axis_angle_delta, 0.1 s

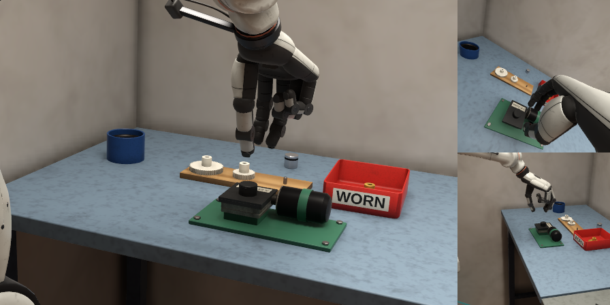R 587 -178 154, 5 4 -100, 97 -25 4, 42, tips 21 35 176, 34 98 178, 9 98 178, -14 57 93, -30 56 84. Camera -467 -368 440, 94 21 -28, 23 -97 5

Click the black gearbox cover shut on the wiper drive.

position: -1.8 -1.1 2.2; rotation: 0.26 0.96 0.11 0.4; gripper: 4.2; thumb: 0.0 0.0 0.0; index: -0.1 0.1 0.0; middle: 0.0 0.1 0.0; ring: 0.0 0.0 0.0; little: 0.1 0.0 0.0
